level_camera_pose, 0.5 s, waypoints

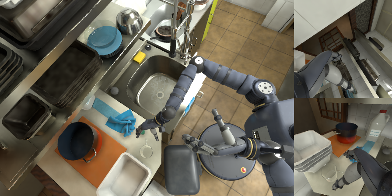R -100 1004 140, -11 82 -57, -98 0 19, 96, tips 15 -12 123, 21 105 124, 4 105 125, -13 106 121, -28 103 103. L 111 520 107, -63 -17 76, 76 4 65, 96, tips 15 12 123, 21 -106 124, 4 -106 125, -13 -107 122, -28 -104 102. Camera 2018, -9 93 36, 99 10 0
R475751285489582443402500519096t500500500i500500500m500500500r500500500l500500500 L528630277437483576576504565096t500500500i500500500m500500500r500500500l500500500

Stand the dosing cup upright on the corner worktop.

R475749286490582443402500519096t500499500l501500500
